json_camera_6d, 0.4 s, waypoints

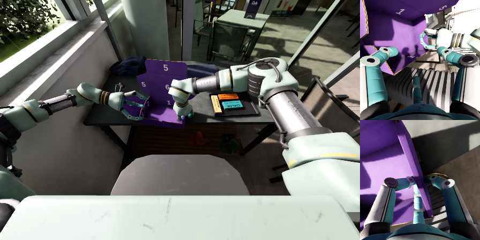R 24 -19 690, 10 42 90, 51 76 -41, 5, tips 0 -11 143, 9 10 145, -7 -2 139. L -193 -70 615, 91 19 37, 38 -73 -57, 94, tips 0 48 146, 46 -32 146, -46 -39 145. Base. Camera 1401, 0 -58 -82
{"right": {"position": [0.024, -0.019, 0.690], "rotation": [0.855, -0.501, 0.136, 0.509, 0.758, -0.409], "gripper": 0.005, "thumb": [0.000, -0.011, 0.143], "index": [0.009, 0.010, 0.145], "middle": [-0.007, -0.002, 0.139]}, "left": {"position": [-0.193, -0.070, 0.615], "rotation": [-0.163, -0.657, 0.736, 0.381, -0.730, -0.568], "gripper": 0.094, "thumb": [0.000, 0.048, 0.146], "index": [0.046, -0.032, 0.146], "middle": [-0.046, -0.039, 0.145]}, "base": [0.000, 0.000, 0.000]}

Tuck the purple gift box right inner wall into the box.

{"right": {"position": [0.022, -0.020, 0.690], "rotation": [0.837, -0.532, 0.128, 0.540, 0.767, -0.347], "gripper": 0.000, "thumb": [0.000, -0.009, 0.142], "index": [0.007, 0.001, 0.142], "middle": [-0.009, 0.006, 0.141]}, "left": {"position": [-0.177, -0.066, 0.601], "rotation": [-0.566, -0.311, 0.764, 0.460, -0.888, -0.021], "gripper": 0.082, "thumb": [0.000, 0.048, 0.146], "index": [0.042, -0.025, 0.147], "middle": [-0.042, -0.024, 0.147]}, "base": [0.000, 0.000, 0.000]}
